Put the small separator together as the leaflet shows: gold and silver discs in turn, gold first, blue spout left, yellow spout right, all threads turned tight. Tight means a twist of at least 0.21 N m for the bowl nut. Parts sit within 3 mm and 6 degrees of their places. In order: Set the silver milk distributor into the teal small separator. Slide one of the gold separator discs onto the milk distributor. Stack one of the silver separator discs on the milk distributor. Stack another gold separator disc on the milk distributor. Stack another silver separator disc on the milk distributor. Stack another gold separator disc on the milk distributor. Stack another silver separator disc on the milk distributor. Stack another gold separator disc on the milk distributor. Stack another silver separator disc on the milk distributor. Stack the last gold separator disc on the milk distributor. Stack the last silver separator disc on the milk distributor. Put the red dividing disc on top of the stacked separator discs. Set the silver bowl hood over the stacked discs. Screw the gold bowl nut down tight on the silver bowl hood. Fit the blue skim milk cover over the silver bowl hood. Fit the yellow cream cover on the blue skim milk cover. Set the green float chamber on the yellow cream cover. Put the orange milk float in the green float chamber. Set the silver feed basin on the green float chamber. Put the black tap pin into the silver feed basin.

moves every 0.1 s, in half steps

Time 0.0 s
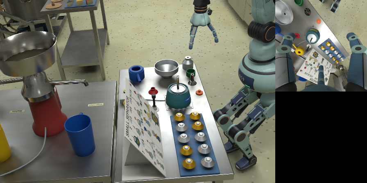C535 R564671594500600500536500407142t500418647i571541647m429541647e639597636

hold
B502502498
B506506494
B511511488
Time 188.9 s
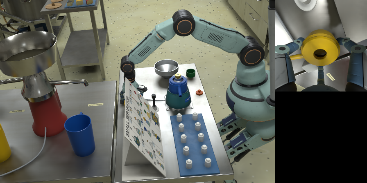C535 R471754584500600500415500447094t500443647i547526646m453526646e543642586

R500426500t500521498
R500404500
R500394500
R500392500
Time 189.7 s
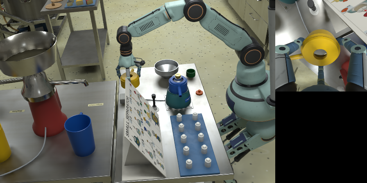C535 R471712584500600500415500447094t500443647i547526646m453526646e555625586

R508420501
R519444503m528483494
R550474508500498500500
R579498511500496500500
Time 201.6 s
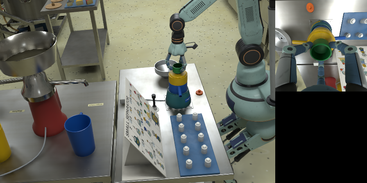C535 R536708593500600500452500412050t500466646i529516646m472516646e607596587

R500518500
hold
hold
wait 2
Rt500508498i489495497m510494497
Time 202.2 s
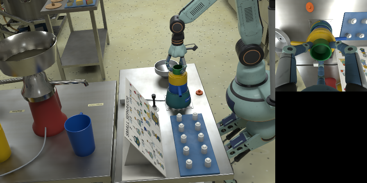C535 R536710593500600500452500412050t500466646i529516646m472516646e606596587

Rt500499500i499500500m501500500
Rt500498500i502501500m498501500
Rt500496500i504502500m497502500
Rt500493500i507504500m494504500
Rt500493500m494504500
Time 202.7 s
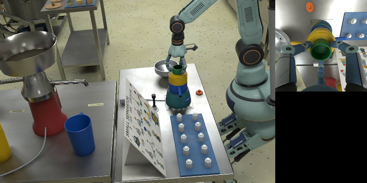C535 R536710593500600500452500412059t500462646i532518646m468518646e606596587

Rt500496500
hold
R500492500
R500480500
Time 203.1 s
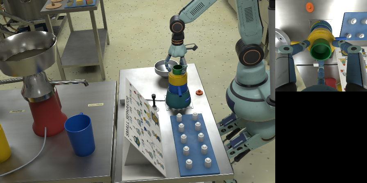C535 R536709593500600500452500412068t500458646i537520646m464521646e606596587

R500462500
R500446500
R500448500
R500462500
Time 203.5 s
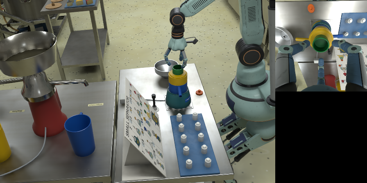C535 R536699593500600500452500412068t500458646i537521646m463521646e612595587

R500480500
R500492500
hold
hold
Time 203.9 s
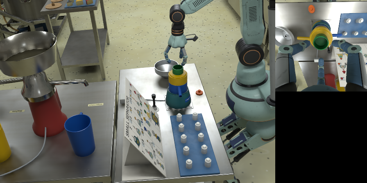C535 R536696593500600500452500412068t500458646i537521646m463521646e613595587

hold
B496502500
B485507500
B470513501
B459518501
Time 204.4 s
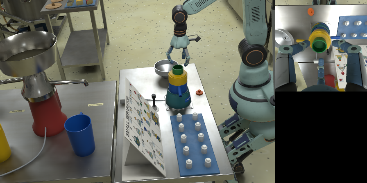C535 R542697590501600500452500412068t500458646i537521646m463521646e620595584

B458519501
B465516500
B479510500
hold
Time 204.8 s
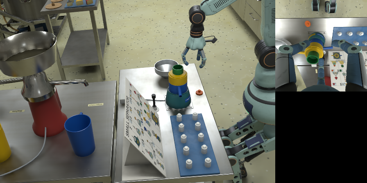C535 R558696583500600500452500412068t500458646i537521646m463521646e635595578

hold
hold
hold
hold
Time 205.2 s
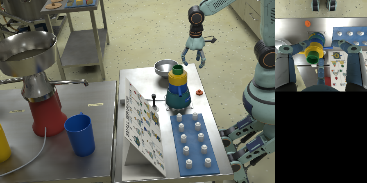C535 R557697584500600500452500412068t500458646i537521646m463521646e635595578

hold
hold
R503498508t500510500i491495500m509495500
R509502519t500511500i490495500m510494500
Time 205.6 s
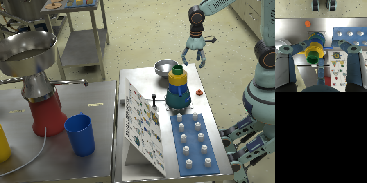C535 R558696584500600500452500412066t500459646i536520646m465521646e635595578

R518528540500502500500t500511500i490495500m510494500
R525556557500504500500t500511500i490495500m510494500
R529574564500506500500t500511500i490495500m510494500
R529582564t500503500i498499500m502499500
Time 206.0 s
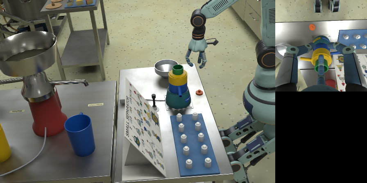C535 R562707595500600500450500413037t500474646i523513646m477513646e632595577

R526590559502504500500t500504499i493496498m506496498
R522596551502506500500t500504500i497498500m504498500
R518600538500506500500t500505499i495497498m506497498
R513604528502506500500t500509497i489493495m511493495
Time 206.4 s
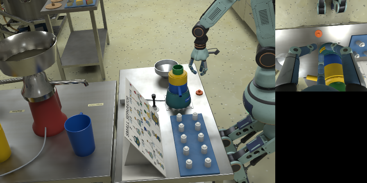C535 R567727606500600499447500415025t500479646i518511646m482510646e618598583

R507604519502506502500t500501500i499499500m501499500
R506598509t500505498i493496497m506496497
R503572504500502500500t500498501i503502502m497502502
R502546500t500505498i494497497m506497497
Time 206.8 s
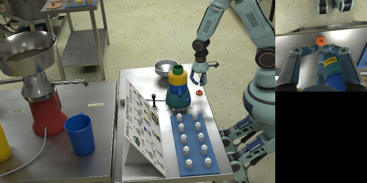C535 R568748609501600500444500417013t500484644i512507643m488507643e601607590

R500520500t500498501i502501502m498501502
R500506500t500504499i494497498m506497498
Rt500495503i506503504m494504504
Ri506503503
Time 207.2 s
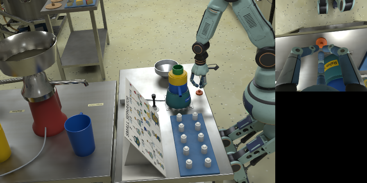C535 R568750609500600500444500417010t500485644i511506643m490506643e598608591

Rm493504503
hold
hold
R500516500
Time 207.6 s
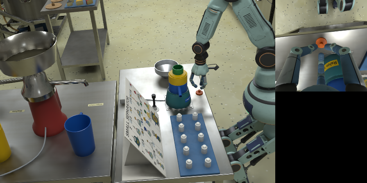C535 R568750609500600500444500417023t500480647i517510646m483510646e598608591

R500530500
R498532500
R498526498
R500516500
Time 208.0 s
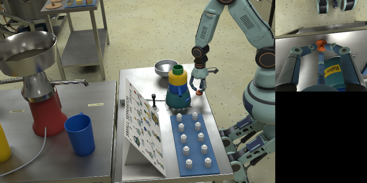C535 R568757609500600500444500417024t500480647i517510647m483510646e593612594

hold
hold
hold
Rt500506500i496498500m504498500
hold
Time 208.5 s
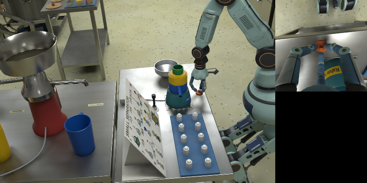C535 R568757609500600500444500417023t500481647i517510647m483510647e592613594

Rt500506500i496498500m504497500
Rt500506500i496497500m504497500
Ri496497500m504497500
Rt500501500i495497500m504498500
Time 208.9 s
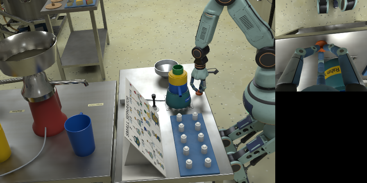C535 R568757609500600500444500417011t500488647i513507647m488507647e592612594

Rt500503498i496498498m503498498
Rt500506496i492496495m507496495
R500490500i493496495
R500470498t500505497i495497496m505498497
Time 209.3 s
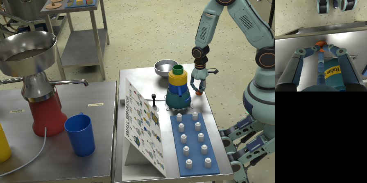C535 R568756609500600500444500417009t500489646i512507647m489506646e593612593

R500442498t500504498
R500414500500498500500
R500400500500496500500i494496497
R500394500t500505498i493496497m506496497
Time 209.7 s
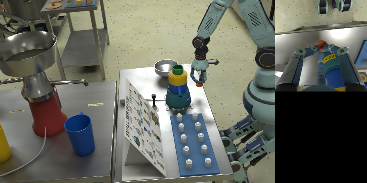C535 R568739609500600500446500416010t500489646i512507646m489507646e608603587

R498396498500496500500t500506498i492495497
R491396497i492495496m507496496
R483398493500496498500t500506497
R472402488500496498500
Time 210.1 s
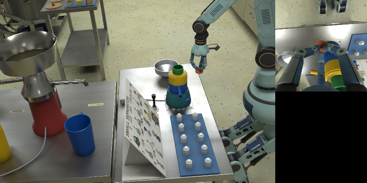C535 R567717608500600500448500415009t500489647i512507646m489507646e625596580

R458408480500496500500
R445418472500496500500
R430428467500496500500
R419444462498496498500
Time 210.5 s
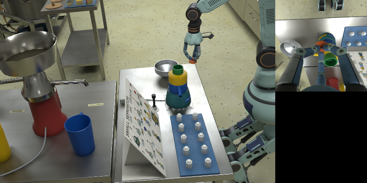C535 R555698602500600501450501413009t500489646i512507646m489507646e629596578

R419456460498496498500
R421464462500496500500
R436486468
R460520478498498502500
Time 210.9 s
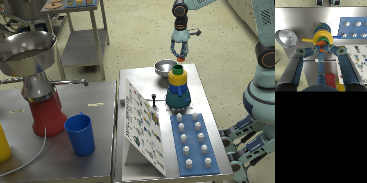C535 R539691594501600501452501412009t500489646i512507646m489507646e619598580

R478538489
R491538495t500504498i494497497m504497498
R498528498
hold
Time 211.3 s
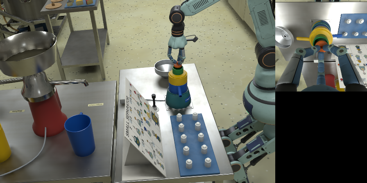C535 R536698593500600500453500412010t500489646i512507646m488507646e614600580

hold
hold
hold
hold
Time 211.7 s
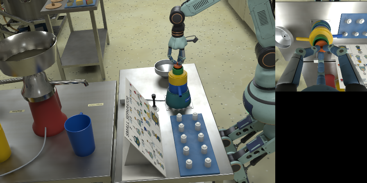C535 R536699593500600500453500412010t500489646i512507646m488506646e614600580

R501504504496500499500
R501508506494500499500
R499520504496500499500
R500530502
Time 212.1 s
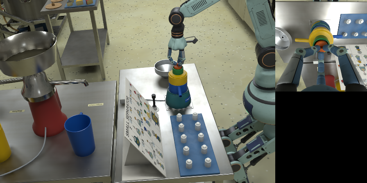C535 R536702593501600497453498412010t500489646i512507646m488506646e613600581

R500532500
R500526500
R500516500
hold
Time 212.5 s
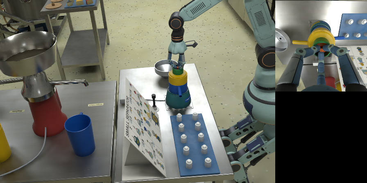C535 R536706593501600497453498412010t500489646i512507646m488506646e610601582

hold
hold
Rt500502499i497498498m502499499
Rt500499500i499500500m501500500
Rt500498500i502501500m498501500
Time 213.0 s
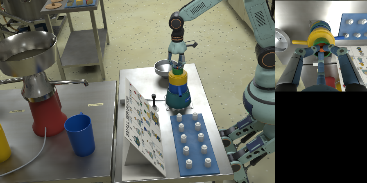C535 R536706593501600497453498412011t500488646i512507646m488507646e610601582

Rt500496500i504502500m496502500
Rt500496500
hold
Rt500496501i504502501m496502501
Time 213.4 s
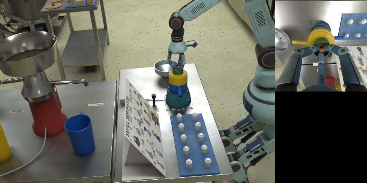C535 R536706593501600497453498412014t500486645i514508645m487507645e610601582

Rt500496501i504503501m496503501
R500490502t500495501m495503501
R500470502i505503502m495503502
R500458510t500496501i502501501m498501501
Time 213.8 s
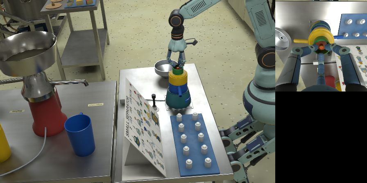C535 R536702594501600497453498412023t500482646i517510647m482510646e612601581

R496458525t500499500i499499500m501500500
R490478550500502500500m502499500
R486510575502504500500t500501500
R484534590502506500500
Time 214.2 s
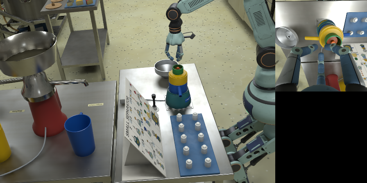C535 R534700606501600497451498413021t500481646i516510646m484509646e610601584

R483542594502506500500
R485542594502506502500
R485542596502506502500
R485542596502506500500
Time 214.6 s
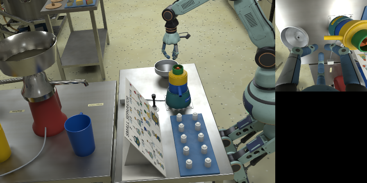C535 R531709627501600498447498415021t500482647i516509646m484509646e601607592

R483544596502506500500
R483544594502506502500
R485542594502506502500
R485546594502506502500
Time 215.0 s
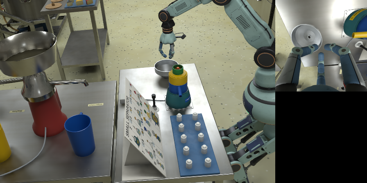C535 R527719648500600498444499417021t500482647i516509646m484509646e592616603

R484554590502506500500
R487564573502506500500
R492578552504504501500
R495572529504504501500
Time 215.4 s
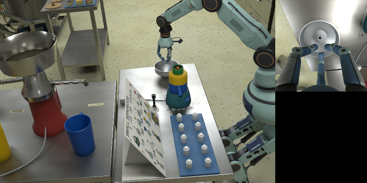C535 R524734662501600499440500420021t500482647i516509646m484509646e584627614

R498552511
R498528502
R500512498
hold
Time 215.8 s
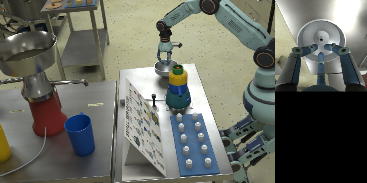C535 R524739663500600500440500420021t500482647i516509646m484509646e582631617

R500500500
hold
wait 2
R502522500t500493500i506503500m494504500
R502546500
